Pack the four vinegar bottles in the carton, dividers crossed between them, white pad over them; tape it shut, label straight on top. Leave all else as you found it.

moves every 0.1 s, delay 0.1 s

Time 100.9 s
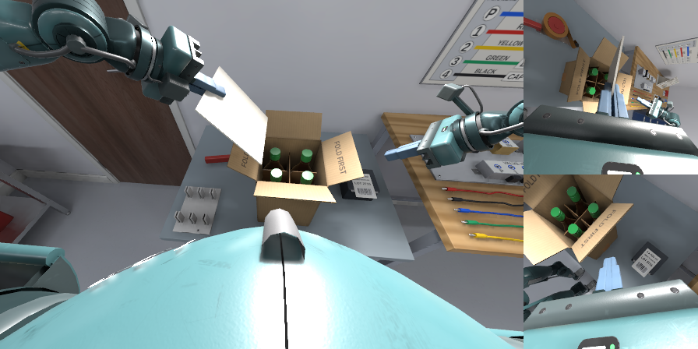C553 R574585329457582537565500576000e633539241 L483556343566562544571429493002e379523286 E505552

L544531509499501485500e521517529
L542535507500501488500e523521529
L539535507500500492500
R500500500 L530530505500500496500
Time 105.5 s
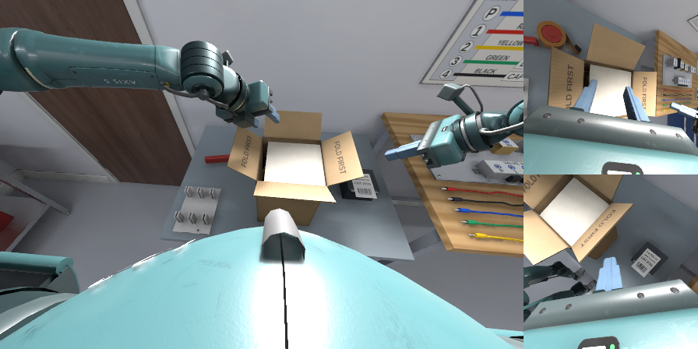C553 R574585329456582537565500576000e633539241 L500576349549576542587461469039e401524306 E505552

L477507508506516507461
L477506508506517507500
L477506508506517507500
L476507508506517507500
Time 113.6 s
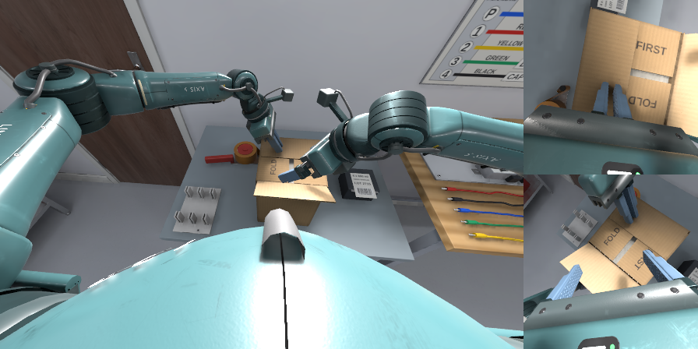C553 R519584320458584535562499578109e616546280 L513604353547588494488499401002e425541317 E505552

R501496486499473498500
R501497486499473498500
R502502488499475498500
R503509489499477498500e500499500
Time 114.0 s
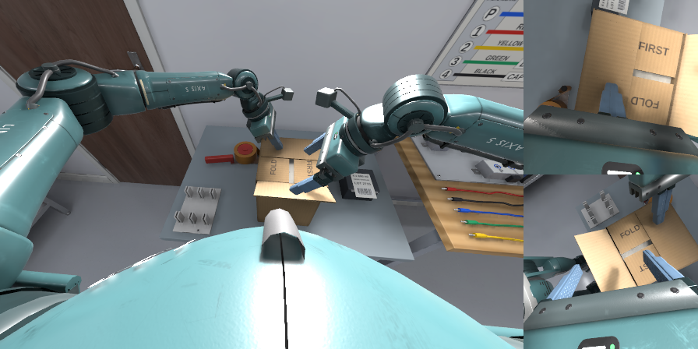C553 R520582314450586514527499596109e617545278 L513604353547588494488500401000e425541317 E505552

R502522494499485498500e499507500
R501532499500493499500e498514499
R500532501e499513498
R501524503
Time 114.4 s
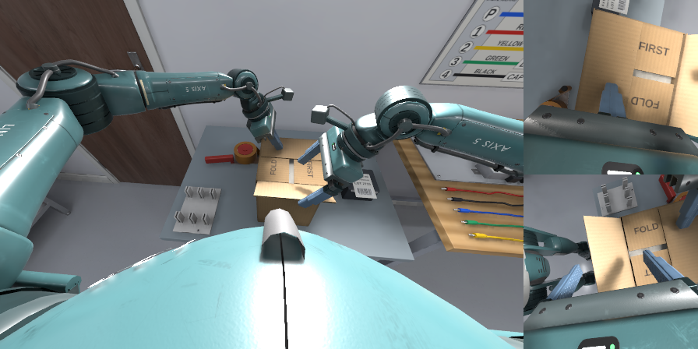C553 R520592311450587504508500600109e617549278 L513604353547588494488500401000e425541317 E505552

R502509511
R502495519
R502484526
R502479530
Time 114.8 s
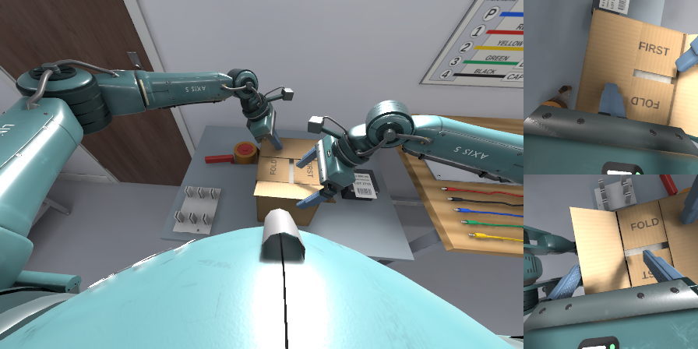C553 R521594316450587503508501600110e615549280 L513604353547588494488500401000e425541317 E505552

R504484538
R504493541
R504504541
R503513537
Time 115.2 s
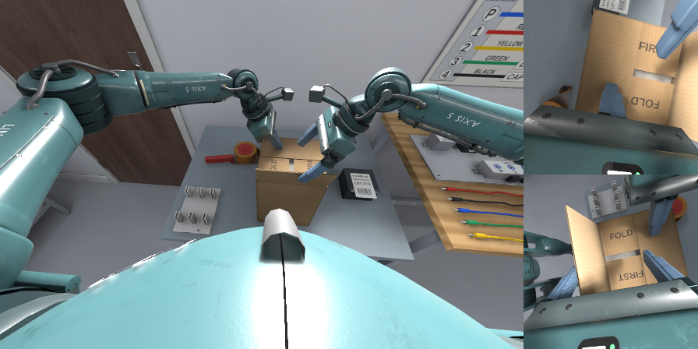C553 R522588332450587503508501600110e610548286 L513604353547588494488500401000e425541317 E505552

R503523530
R503531522
R502532512
R501528503
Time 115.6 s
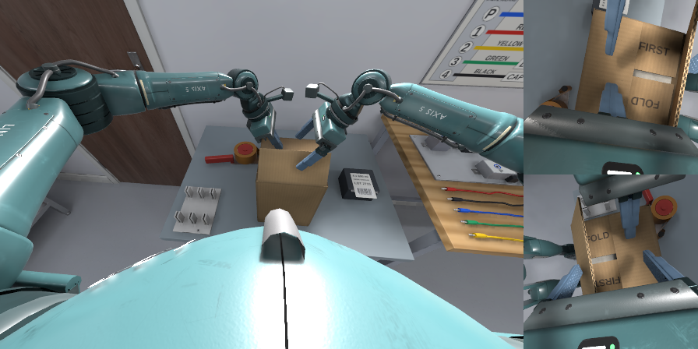C553 R523597343450586503508501600110e606553289 L513604353547588494488500401000e425541317 E505552

R500518500
hold
hold
hold
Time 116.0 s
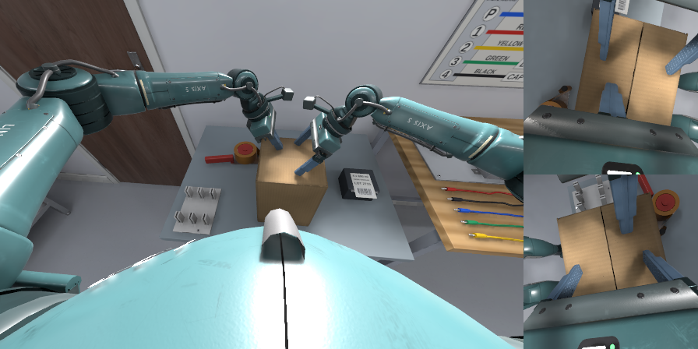C553 R523602343450586504508501600109e605554289 L513604353547588494488500401000e425541317 E505552

R500493498 L499492504
R501481498 L498480504
R504470498e506483499 L494468503
R509463499 L490462501
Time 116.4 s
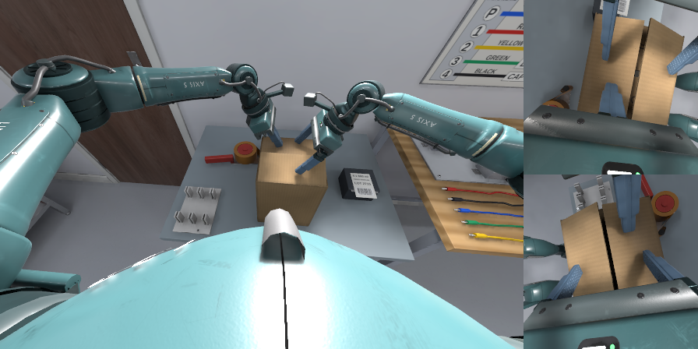C553 R524597343450587503508501600110e607551288 L512598354547588495488500401000e423537317 E505552

R515456498 L484456501
R520452497 L480452501
R518449498 L483448501
R512447499 L488446501
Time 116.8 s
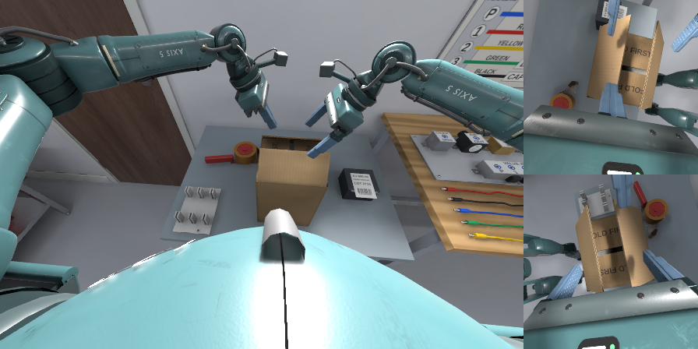C553 R531578342450587504508500600109e611542286 L505579355547588495488501401000e417528314 E505552

R506446499 L494445501
R502446499 L498445500
R500446500 L501445499499500500500e509472496
R500446501500500501500 L500445499
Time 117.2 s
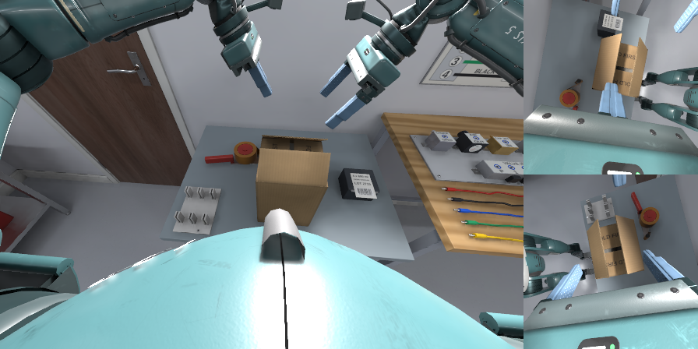C553 R533555342451587504508500600109e609532288 L503555355547588495488500401000e418517313 E505552

R500446500 L500445499
R500446500e487471506 L501448499
R499447500500499500500e485469505 L501459499
R499449500 L500471499
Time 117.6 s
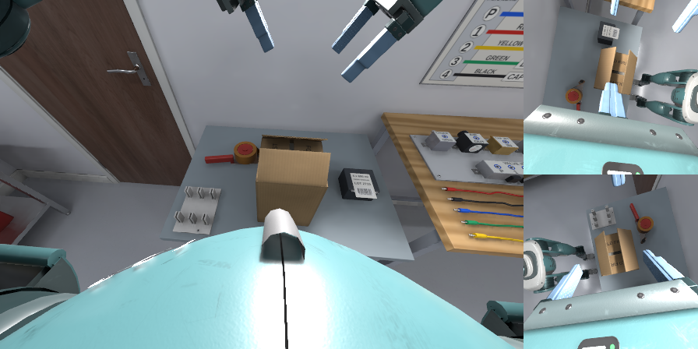C553 R533531342450587504509500600109e603520291 L503532355547588494488500401000e424507311 E505552

R499460500 L499485500
R500473500
R500486500
hold
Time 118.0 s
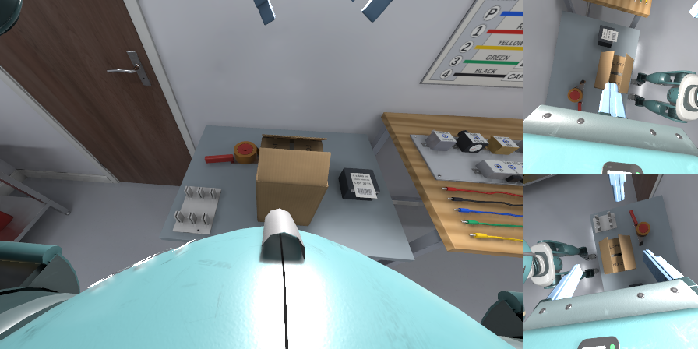C553 R533515341450587504508500600109e599513292 L503526355547588494488500401000e426505310 E505552

hold
hold
B504498500
B514491499
B527483499
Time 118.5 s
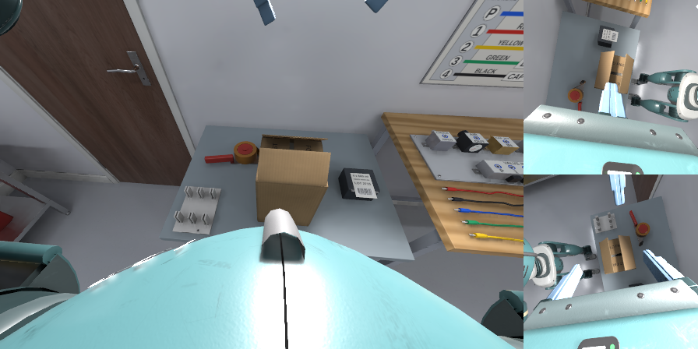C553 R533515341450587504508500600109e600513293 L503526355547588494488500401000e427505312 E505552

B537476499
B539475499
L501501501 B533478499
B521486499
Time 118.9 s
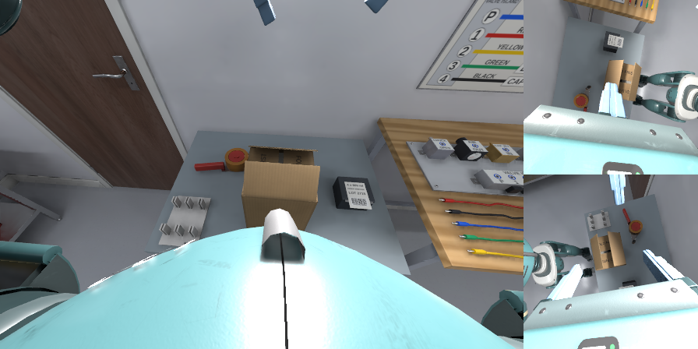C553 R533516342450587504508500600109e599513292 L503527355546588494488500401000e426505311 E505552

hold
hold
hold
hold
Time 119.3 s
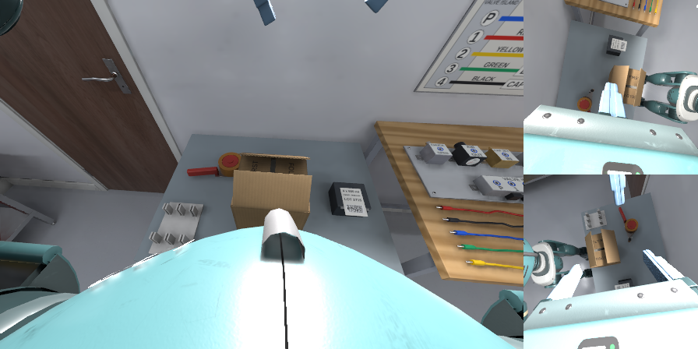C553 R533515341450587504508500600109e599513292 L503527355547588494488500401000e426505311 E505552

R502501502
hold
hold
hold
